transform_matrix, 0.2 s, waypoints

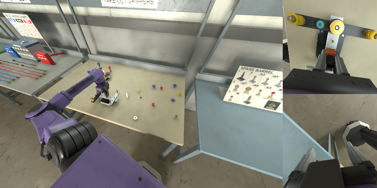R 351 -430 221, 0 0 -100, -97 25 0, 94. L 379 579 77, 0 0 -100, 96 27 0, 24. Base. Head 34 48. Camera 116 44 669, 55 37 -75, 56 -83 0
right matrix: -0.246 -0.969 0.003 0.351 -0.969 0.246 -0.002 -0.430 0.001 -0.003 -1.000 0.221; gripper: 0.094
left matrix: -0.274 0.962 0.002 0.379 0.962 0.274 -0.003 0.579 -0.003 0.001 -1.000 0.077; gripper: 0.024
base: 0.000 0.000 0.000
head: 0.597 0.844

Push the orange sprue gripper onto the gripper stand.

right matrix: -0.246 -0.969 0.003 0.351 -0.969 0.246 -0.002 -0.430 0.001 -0.004 -1.000 0.222
left matrix: -0.273 0.962 -0.001 0.378 0.962 0.273 -0.001 0.577 0.000 -0.001 -1.000 0.077; gripper: 0.000
